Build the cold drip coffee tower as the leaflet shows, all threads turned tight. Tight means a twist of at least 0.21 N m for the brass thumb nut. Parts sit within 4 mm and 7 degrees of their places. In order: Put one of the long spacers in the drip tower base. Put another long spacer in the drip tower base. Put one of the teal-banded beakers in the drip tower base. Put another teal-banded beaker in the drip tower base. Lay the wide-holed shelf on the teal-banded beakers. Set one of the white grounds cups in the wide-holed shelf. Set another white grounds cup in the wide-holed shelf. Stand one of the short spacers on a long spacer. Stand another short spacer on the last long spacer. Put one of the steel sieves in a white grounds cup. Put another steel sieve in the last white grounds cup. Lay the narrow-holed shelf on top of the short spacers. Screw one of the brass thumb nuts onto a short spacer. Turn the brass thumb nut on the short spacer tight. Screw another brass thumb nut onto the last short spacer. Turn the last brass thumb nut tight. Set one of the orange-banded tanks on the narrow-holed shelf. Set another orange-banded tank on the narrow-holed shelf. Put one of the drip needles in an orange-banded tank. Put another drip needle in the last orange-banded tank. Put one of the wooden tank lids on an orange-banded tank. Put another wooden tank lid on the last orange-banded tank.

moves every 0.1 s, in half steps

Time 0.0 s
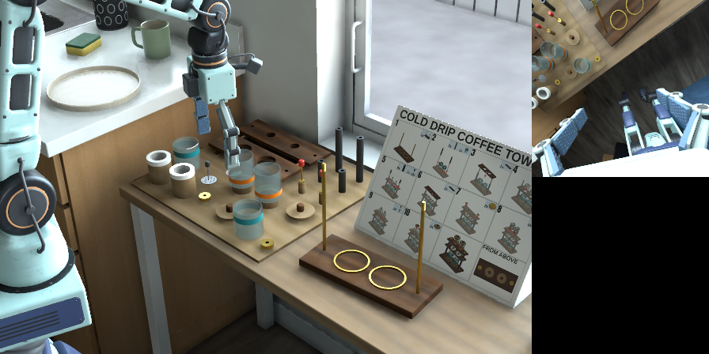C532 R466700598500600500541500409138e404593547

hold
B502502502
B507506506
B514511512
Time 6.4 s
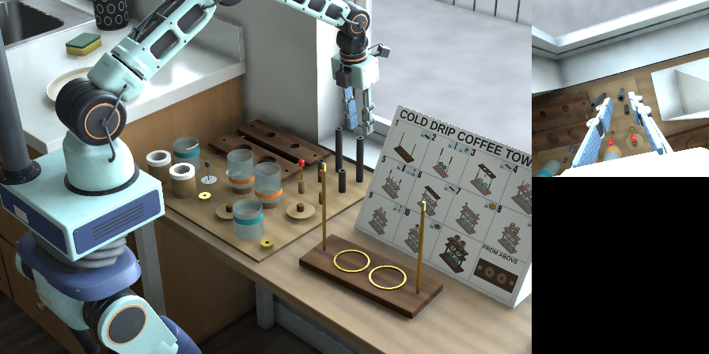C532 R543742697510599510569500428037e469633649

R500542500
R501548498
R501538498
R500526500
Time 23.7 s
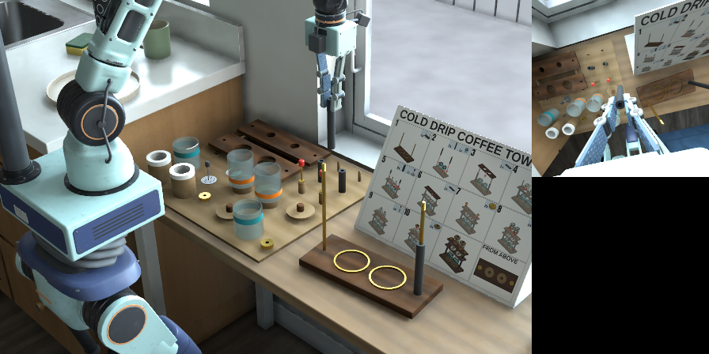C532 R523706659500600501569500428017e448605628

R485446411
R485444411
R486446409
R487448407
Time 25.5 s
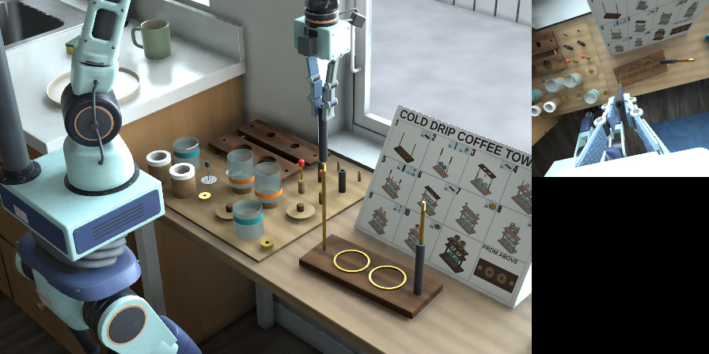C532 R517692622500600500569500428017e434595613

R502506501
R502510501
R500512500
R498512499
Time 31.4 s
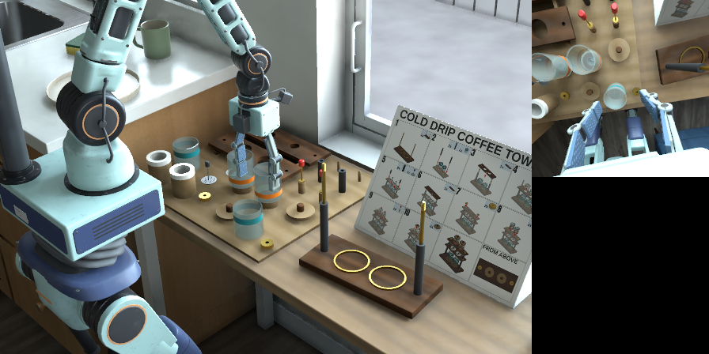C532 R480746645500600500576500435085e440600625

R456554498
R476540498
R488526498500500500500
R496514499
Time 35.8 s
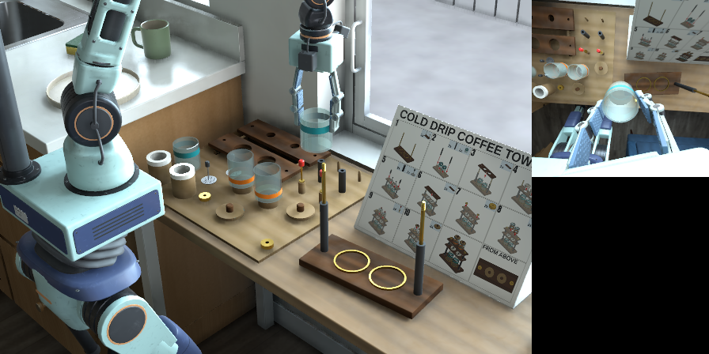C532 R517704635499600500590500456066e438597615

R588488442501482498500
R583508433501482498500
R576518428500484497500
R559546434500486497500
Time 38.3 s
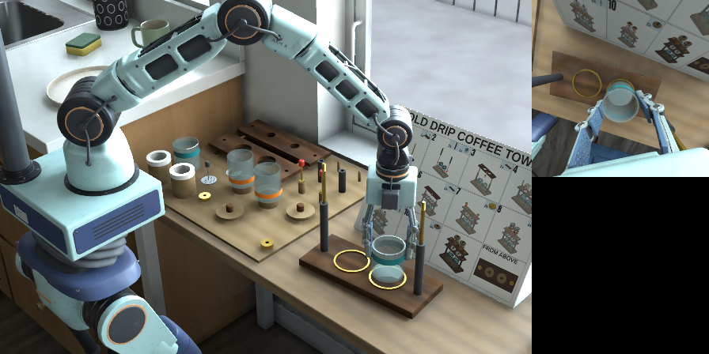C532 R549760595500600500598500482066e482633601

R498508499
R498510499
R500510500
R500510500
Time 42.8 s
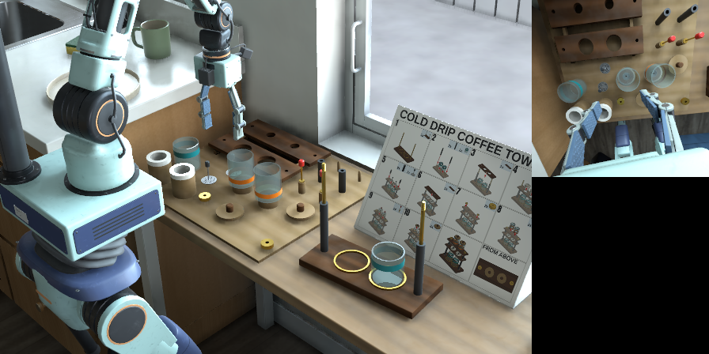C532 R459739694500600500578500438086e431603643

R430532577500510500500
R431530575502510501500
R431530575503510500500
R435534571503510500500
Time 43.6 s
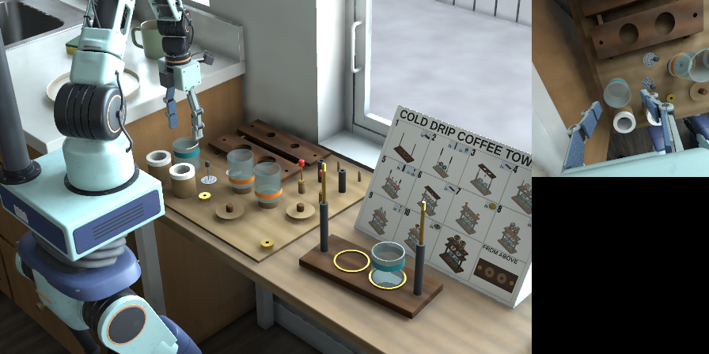C532 R434753721500600499569499428086e423616666

R495512506
R499508502
R500504500
hold
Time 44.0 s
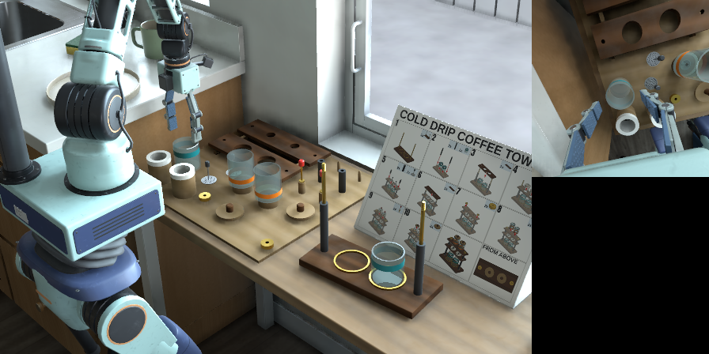C532 R433755722500600500570500428086e423617667

R500500500
hold
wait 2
R500516500
R502532501
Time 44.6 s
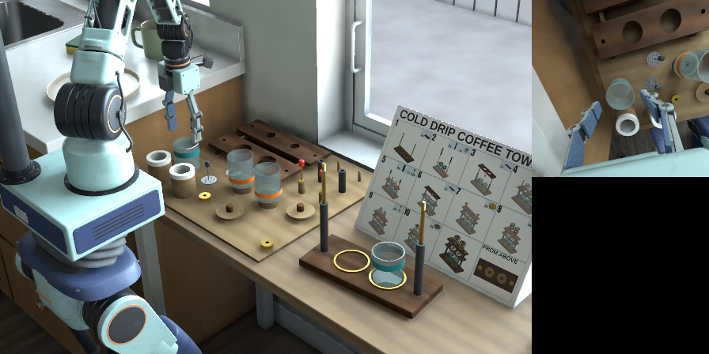C532 R433756722500600500570500428086e423618668

R500542503501502498500
R500542503
R498536499500500500500
R500524500
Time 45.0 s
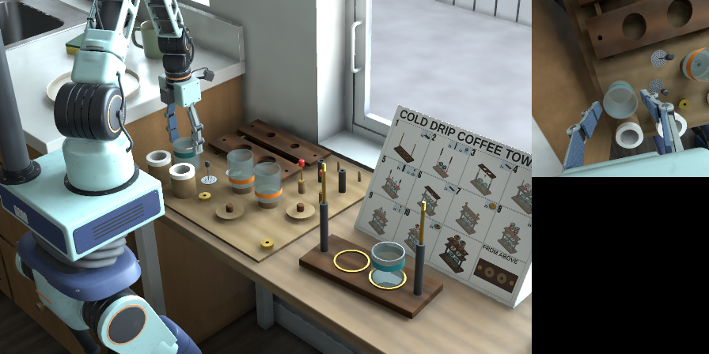C532 R433765722500600500569500428086e423623673

R502514501
R500506500
R500504500
hold
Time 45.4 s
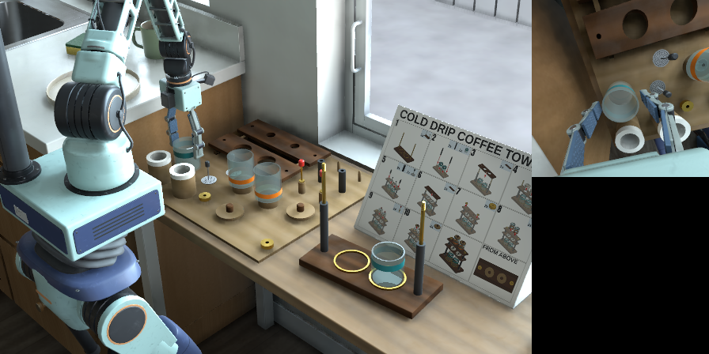C532 R433767722500600500569500428086e424624674

R500500500
R500500500500500500470
hold
R500500500
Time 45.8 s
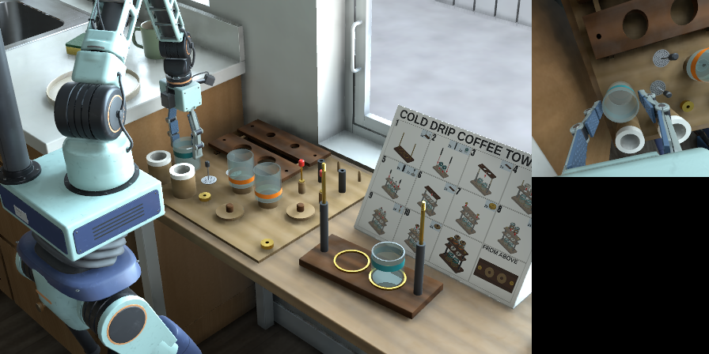C532 R433767723500600500569500428072e424625674

hold
hold
hold
hold
hold
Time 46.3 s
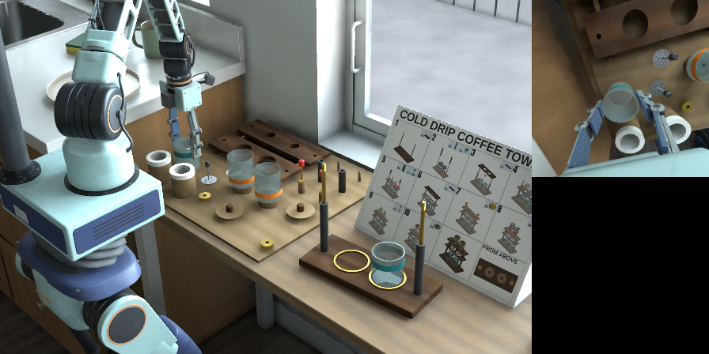C532 R433767723500600500569500428067e424624674

R501476498
R507452495
R525430482500504500500
R545418467500506500500
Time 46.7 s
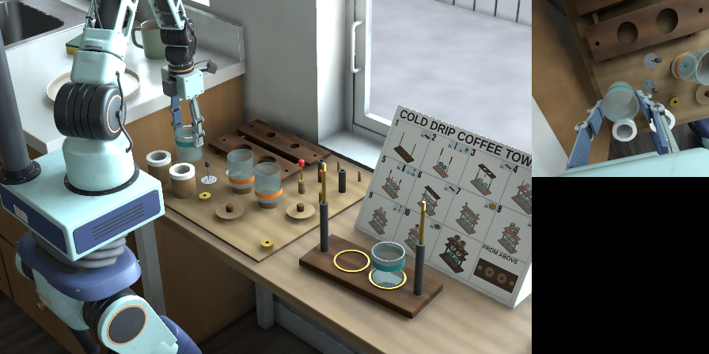C532 R437756720500600501568500426067e424618668

R560418458500506500500
R569428450497508500500
R572438445497510500500
R575444440500510500500
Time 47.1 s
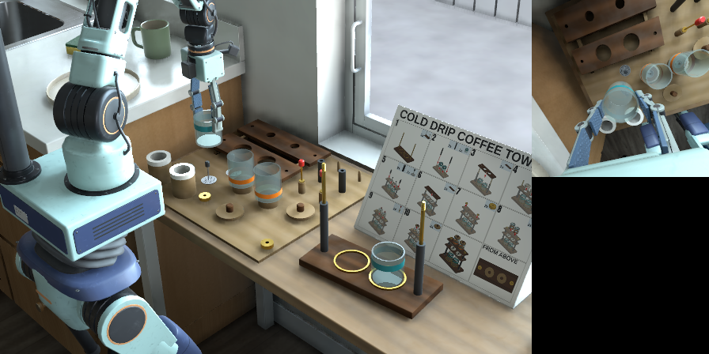C532 R452740709500600500563500422067e428608654

R575450432500510500500
R577456431498510499500
R577460431497510500500
R575460430500510500500
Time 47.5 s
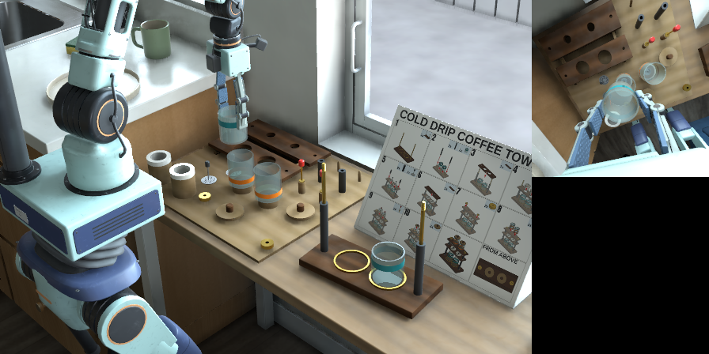C532 R469731693500600500557501418067e431602642

R575462427500510500500
R575462427498510499500
R574462428498512499500
R572462427498512499500
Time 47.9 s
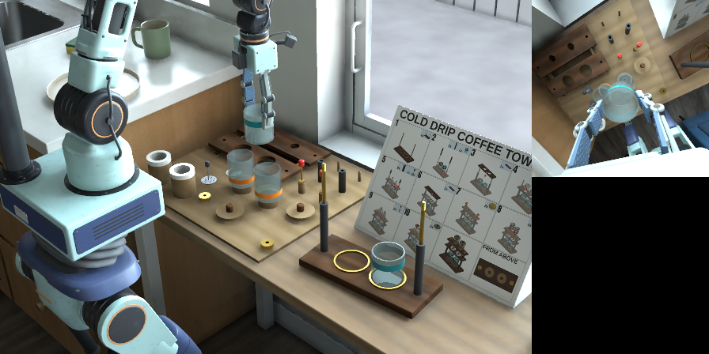C532 R485722677500600501550501413067e432599632

R571460421498510499500
R570460420500510500500
R565462419500510500500
R564462418497510500500
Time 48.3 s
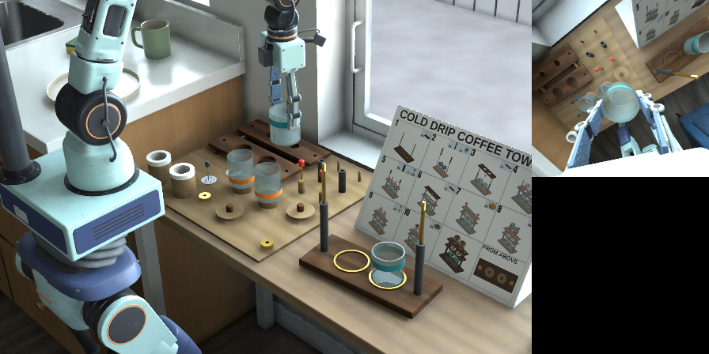C532 R500714659500600501543501410067e434597625

R562462417498510499500
R564462415498512499500
R564464415500512500500
R562468414500510500500
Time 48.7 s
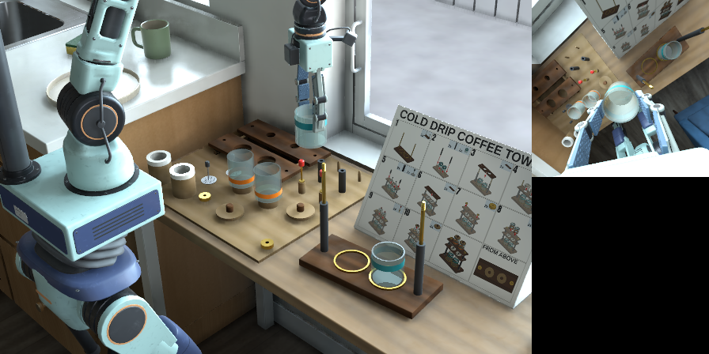C532 R514706640500600501535501406067e437597620

R560480410498510499500
R557492407498512499500
R553512412498510499500
R546534421498508499500
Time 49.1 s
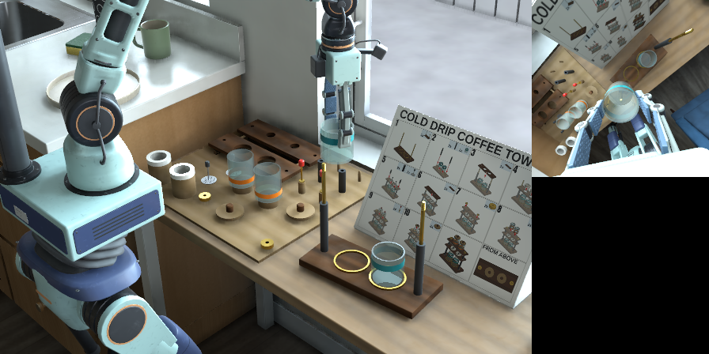C532 R526706621500600500528500404067e444600617

R531566443498506499500
R518594465498504499500
R510608478498504499500
R508610483
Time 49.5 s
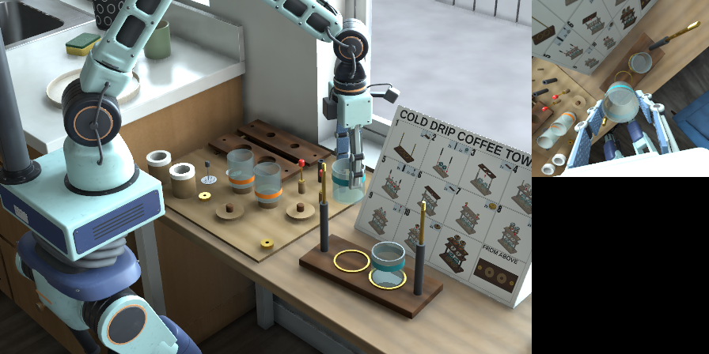C532 R530726613500600500525500403067e456606617

R507610485501502498500
R507608488
R505604491
R502594494
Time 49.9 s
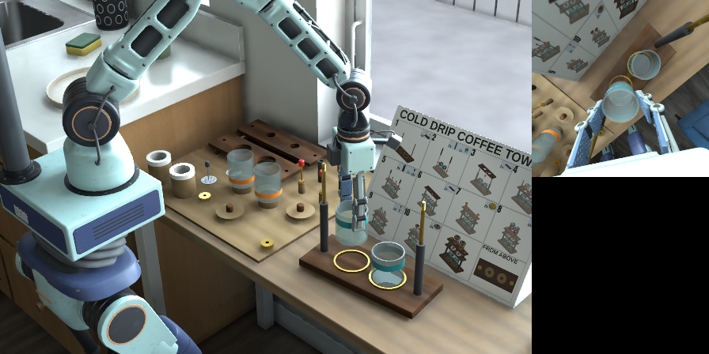C532 R531750610500600500525500403067e468617617

R500572497
R498546499500502500500
R498524499
R500514500
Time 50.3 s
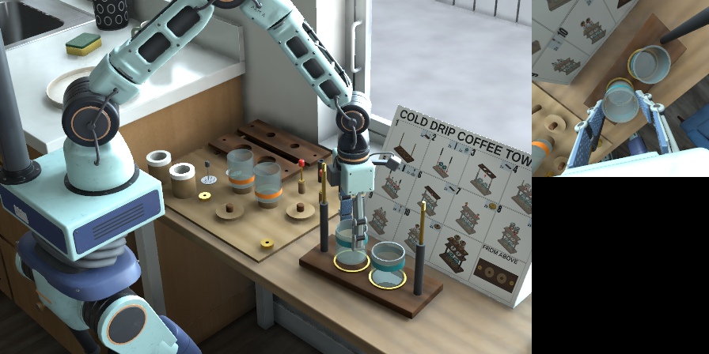C532 R531760610500600500524500403067e474623616

R500508500
R500504500
hold
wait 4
R500502500
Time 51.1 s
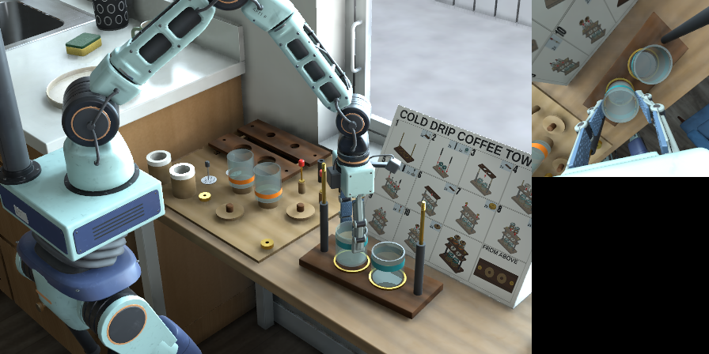C532 R531761610500600500524500403067e475624616

R502506501
R502510501
R502510501
R500510500
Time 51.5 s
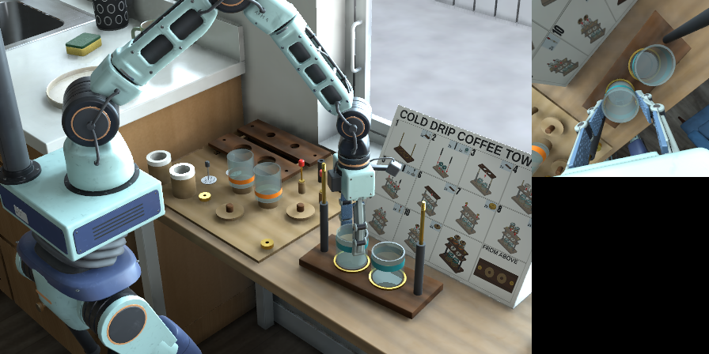C532 R532763610500600500524500403067e476625617

R500510500
R499508502
hold
hold
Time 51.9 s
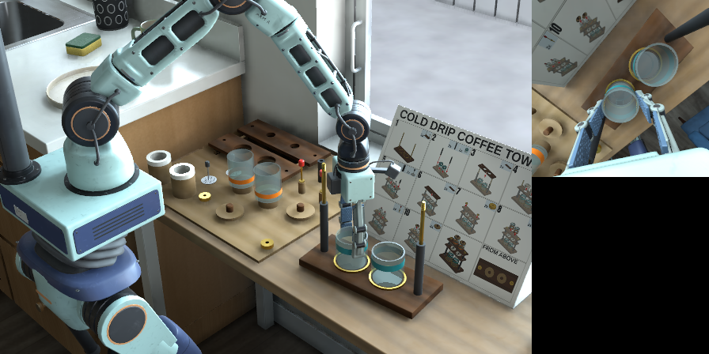C532 R531764610500600500524500403067e477626617

hold
R500500500500500500513
hold
hold
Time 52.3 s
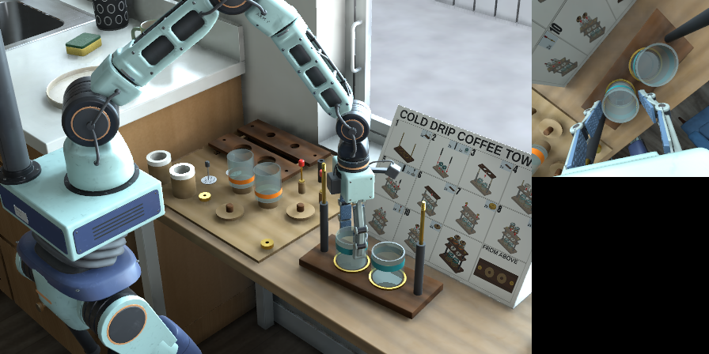C532 R532764610500600500524500403080e477626617

hold
hold
hold
R500478500
R500450500
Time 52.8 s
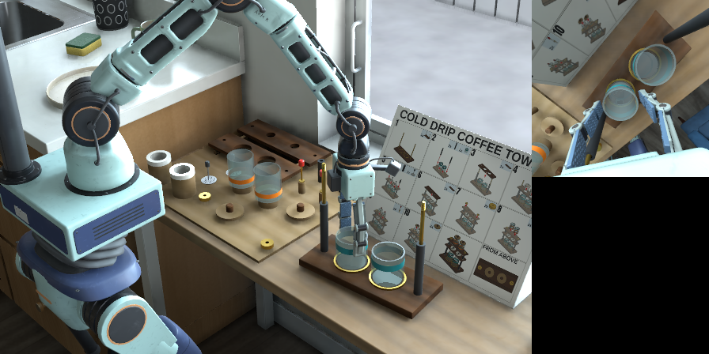C532 R532761610500600500524500403080e476625617

R497420503
R494404511500502500500
R489396527500506500500
R480398540499510502500
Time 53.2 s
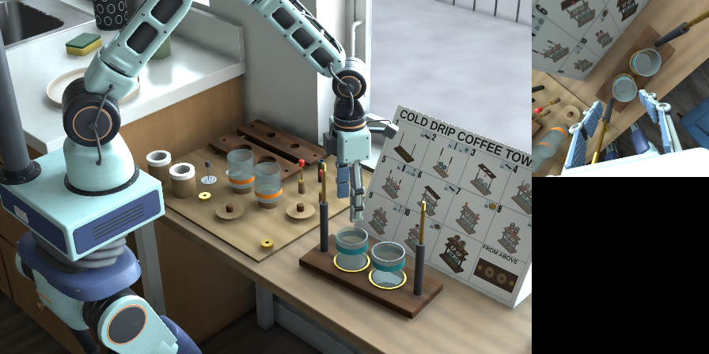C532 R530740614501600500521500402080e465613618

R475406550499512502500
R473406555499514502500
R472408557500516503500
R470418563502516501503
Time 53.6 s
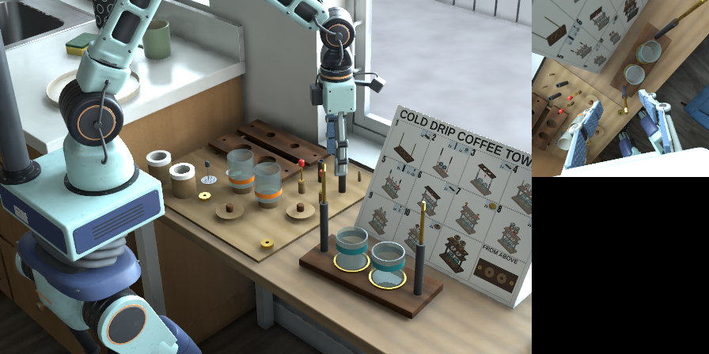C532 R524719626501600500510500400080e450604621

R463452578500518500500
R454486592499522502500
R451514599500524503500
R453530596502524501500
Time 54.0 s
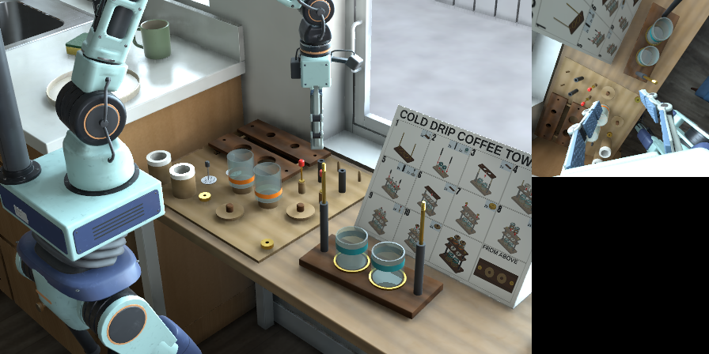C532 R514717646500600500493500400083e442601626

R454540594502524501500
R453544593500524500500
R453542593500522500503
R453542593502522501500
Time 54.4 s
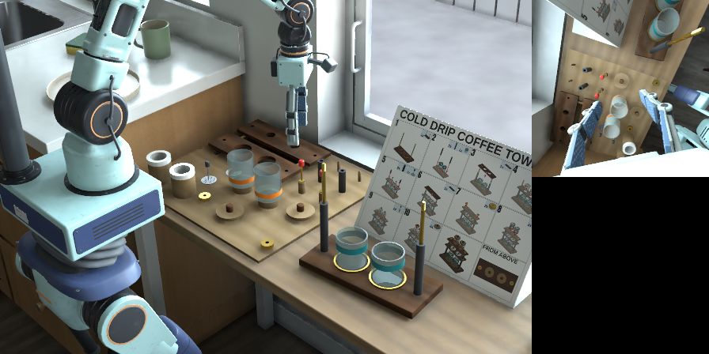C532 R503727667500600499475499403085e440603636

R454542592502524501500
R454542592500524500500
R454542592501522498500e486526561
R456542593503522500500
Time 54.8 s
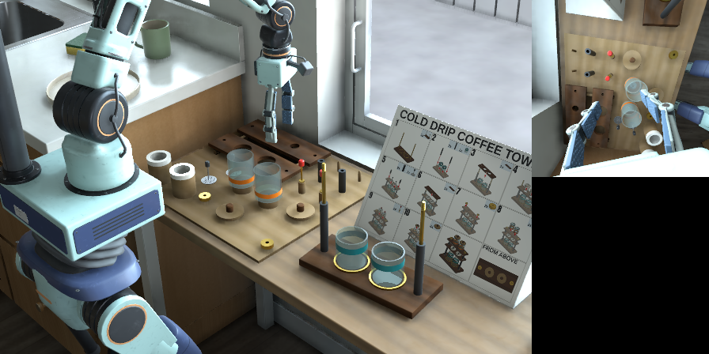C532 R494736687500600499458499409086e438608649

R454542592502522501500
R456542593500524500503
R454542592501524498500
R454544592503522500503
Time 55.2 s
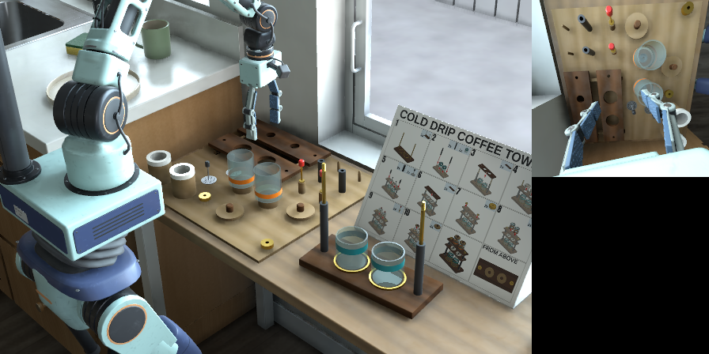C532 R483745707500600499443499418090e435617662

R457548588503522500500
R458556587501520498500
R461564577501518498500
R468566564503516500500
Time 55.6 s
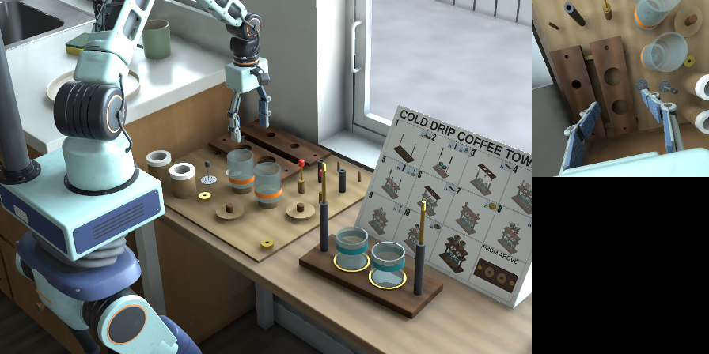C532 R475758725500600499431499428090e430629675

R480558543503512500500
R491544521
R497526507
R499516502502500501500
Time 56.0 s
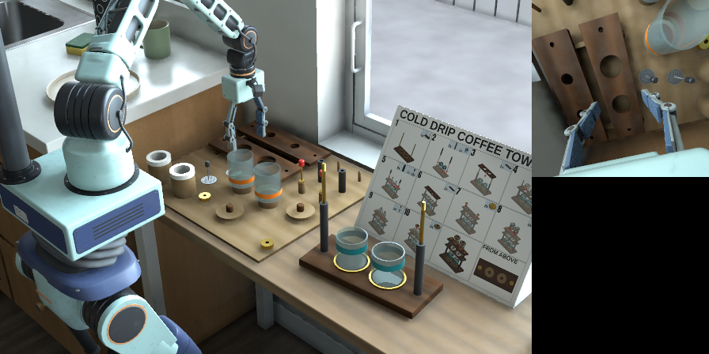C532 R472767730500600500428500430090e430637681

R500508500
R500506500
hold
hold
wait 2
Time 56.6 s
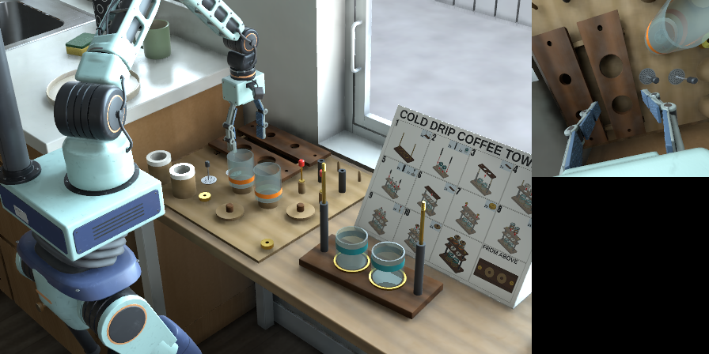C532 R472768730500600500428500430090e431638681

hold
R502518501
R502538501
R501542498
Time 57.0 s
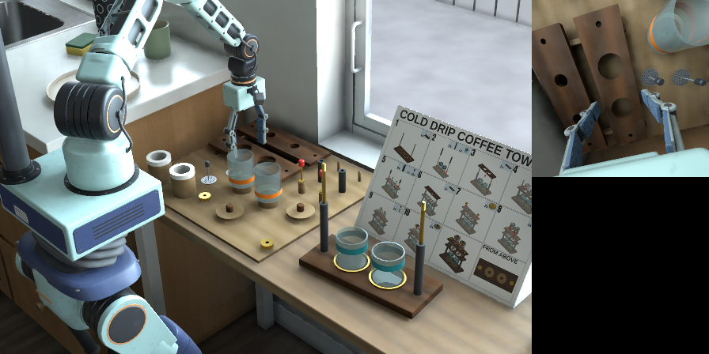C532 R473773730500600500428500430090e432641682

R500532500
R502520501
R500512500
hold
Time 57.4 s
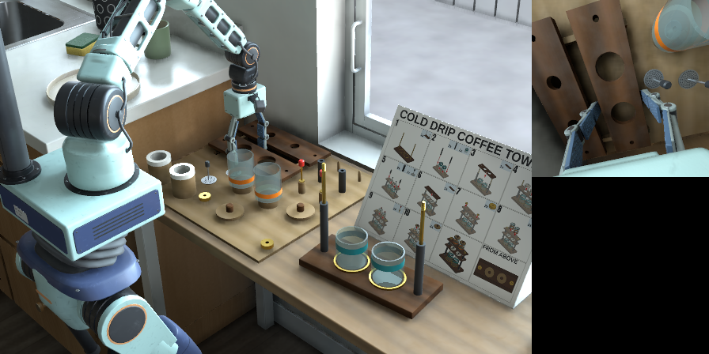C532 R473777730500600500428500430090e433644684

hold
hold
R500500500501500498478
hold
hold
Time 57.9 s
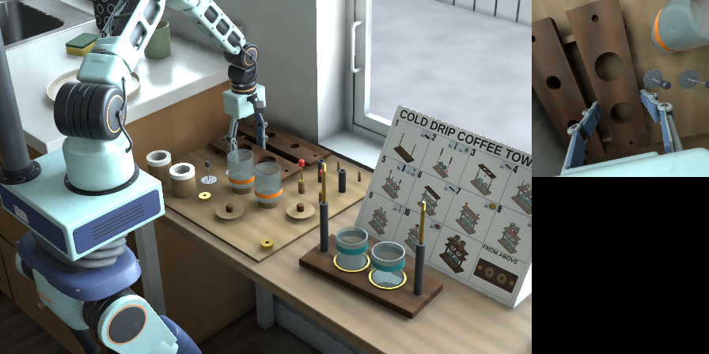C532 R473777730500600501428501430079e432644684

hold
hold
hold
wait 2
R502478501
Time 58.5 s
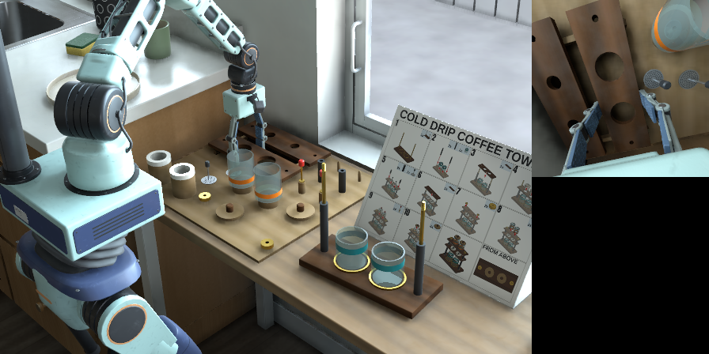C532 R473777730500600501428501430079e432644684

R501452498
R506424489
R512410476
R521408458
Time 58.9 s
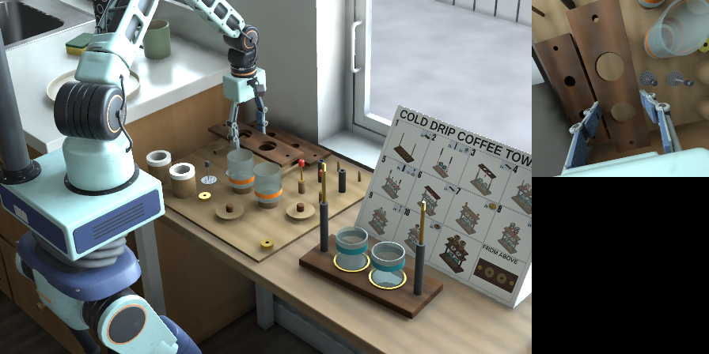C532 R474763727501600501428501430079e430633678

R531416440
R538432428497498500500
R541444417
R545452413499498502500
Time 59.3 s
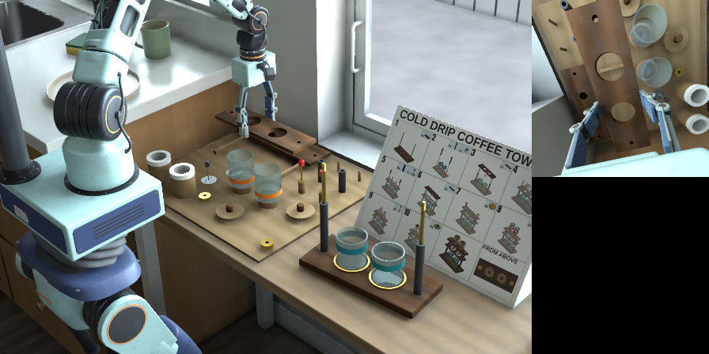C532 R482747712501600501429501430079e432620667

R546454411499498502500
R545458413
R545458413497498500500
R546456411
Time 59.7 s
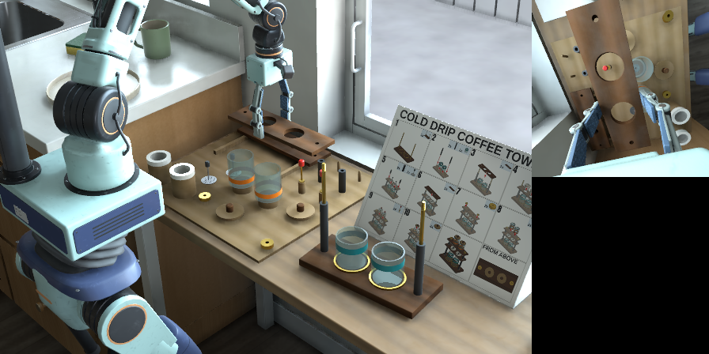C532 R492737693500600500430500429079e435611655

R546456411500498500500
R546458411
R546458411498498499500
R546456411497498500500
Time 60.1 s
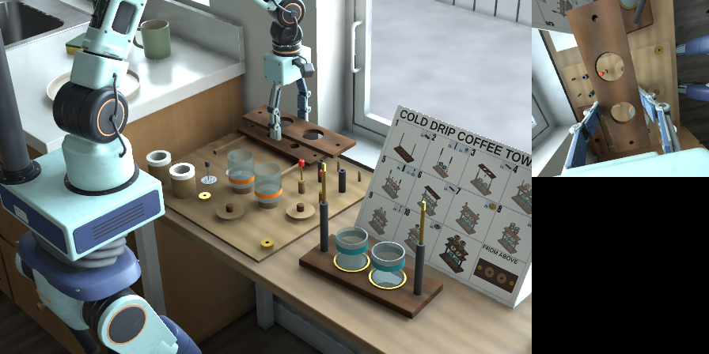C532 R502728673500600501431501428079e437605644

R545456413
R546458411500498500500
R547462410
R547468410498498499500
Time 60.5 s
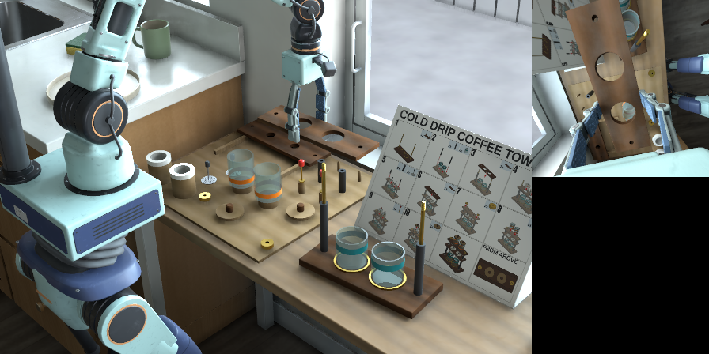C532 R512719653500600501432501427079e439602635

R547476407497498500500
R550484404
R551490402500498500500
R550494404
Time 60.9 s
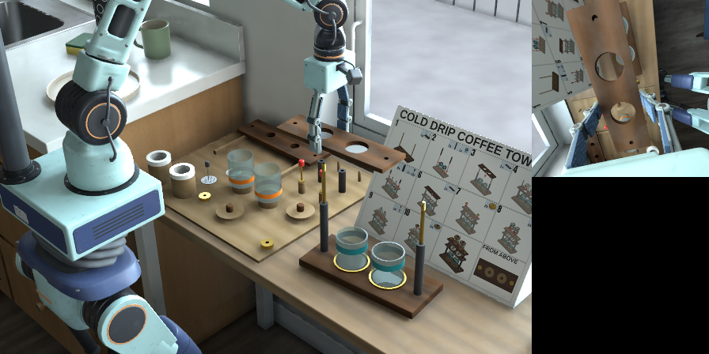C532 R522715632499600501433500425079e446603628

R548496405498498499500
R546502408498498499500
R544506417
R532514438
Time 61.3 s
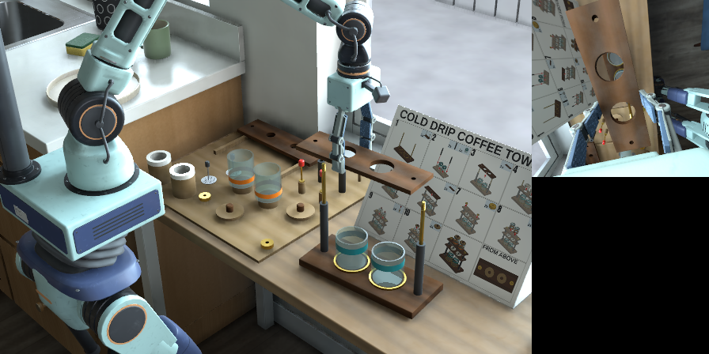C532 R533715612499600501434500425079e455607623

R519518464498498499500
R509516482
R502512494
R501506498
